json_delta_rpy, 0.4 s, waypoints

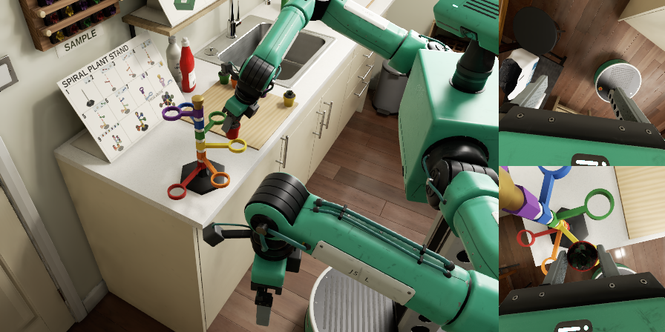R 622 -23 224, 35 -16 -92, -40 -91 0, 49. L 435 547 335, 0 0 -100, 0 -100 0, 110. Base. Camera 415 933 979, 11 -72 -69, -98 -18 3

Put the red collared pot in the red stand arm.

{"right": {"position": {"x": 70.1, "y": 109.3, "z": -51.2}, "rotation": {"roll": 0.1, "pitch": -0.1, "yaw": 15.5}, "grip": 0.42}, "left": {"position": {"x": 0.2, "y": -0.1, "z": 0.1}, "rotation": {"roll": 0.0, "pitch": -0.1, "yaw": 0.0}}, "base": {"forward": 0.0, "left": 0.1, "turn_left": 0.0}}
